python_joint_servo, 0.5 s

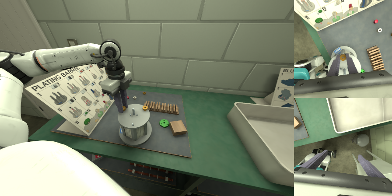R joints -12 130 27 103 -49 90 -153, 384 -348 289, 0 0 -100, 0 -100 0, 128. L joints 116 72 -103 118 -78 97 -38, 375 331 159, 0 0 -100, 99 11 0, 25. Torso joints 369. Head 32 38. Camera 143 46 491, 67 42 -62, 53 -85 0
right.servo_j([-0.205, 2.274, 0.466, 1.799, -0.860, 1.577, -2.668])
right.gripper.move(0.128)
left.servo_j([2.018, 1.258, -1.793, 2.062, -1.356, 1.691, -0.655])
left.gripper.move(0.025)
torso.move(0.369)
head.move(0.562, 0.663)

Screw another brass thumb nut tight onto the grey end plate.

right.servo_j([-0.204, 2.275, 0.467, 1.797, -0.859, 1.579, -2.669])
left.servo_j([1.995, 1.262, -1.763, 2.066, -1.362, 1.698, -1.684])
left.gripper.move(0.000)
